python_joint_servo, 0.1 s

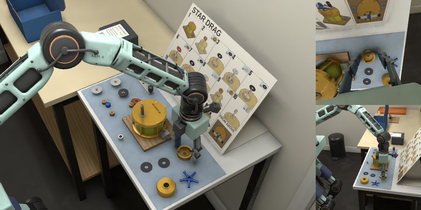R joints -2 56 -30 75 31 57 -39, 610 -154 810, -1 2 -100, 8 -100 -2, 66. Torso joints 311. Base. Camera 116 -679 1857, 38 52 -76, 81 -58 1
arm.servo_j([-0.043, 0.984, -0.531, 1.316, 0.545, 0.998, -0.677])
arm.gripper.move(0.066)
torso.move(0.311)
base.move(0.000, 0.000, 0.000)

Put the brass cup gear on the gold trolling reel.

arm.servo_j([-0.043, 0.984, -0.531, 1.318, 0.545, 0.997, -0.677])
arm.gripper.move(0.042)
